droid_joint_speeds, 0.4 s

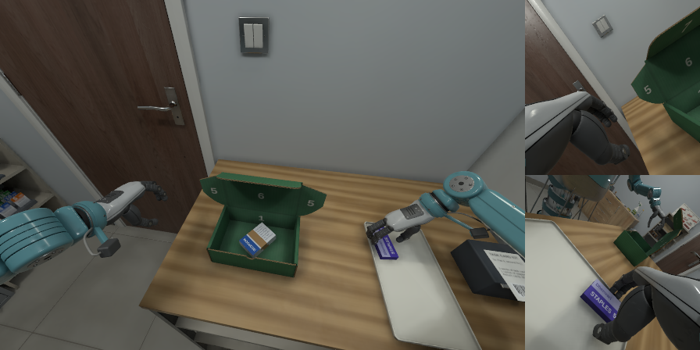R joints 38 56 -29 77 98 -85 -87, 453 -376 26, 1 1 -100, 2 100 1, 61, tips 15 10 124, 21 87 126, 4 85 125. L joints 21 68 -25 133 29 -47 56, 487 249 152, 33 -24 -91, -92 13 -37, 46, tips 15 -17 124, 21 -77 126, 4 -78 125. Torso joints 269. Base. Head -2 42. Camera 165 -2 550, 74 -3 -67, -4 -100 0

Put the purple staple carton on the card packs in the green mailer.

[-0.01, 0.01, 0.00, 0.02, 0.00, 0.01, 0.02, 0.40, 0.000, 0.000, 0.000, 0.000, 0.000, 0.000, 0.000, -0.003, 0.001, -0.02, 0.01, 0.01, 0.00, 0.00, 0.02, 0.01, 0.52, 0.000, 0.000, 0.000, 0.000, 0.000, 0.000, 0.000, 0.000, 0.000, 0.000, 0.000, 0.000, 0.000, 0.00, 0.00]
